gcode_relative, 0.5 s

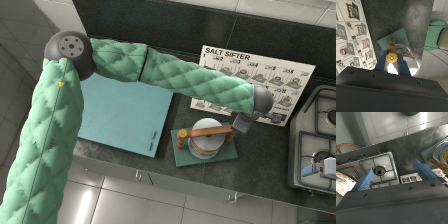R 548 -424 304, 0 0 -100, 0 100 0, 110. L 688 -170 209, 0 0 -100, -96 29 0, 30. Camera 333 3 1088, 37 9 -93, 24 -97 0

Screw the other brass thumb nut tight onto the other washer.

T1 G91 G1 X-0.2 Y-0.3 Z0.0
T2 G91 G1 X0.1 Y0.5 Z-0.7 A-0.1 B0.0 C-56.1 S0.0
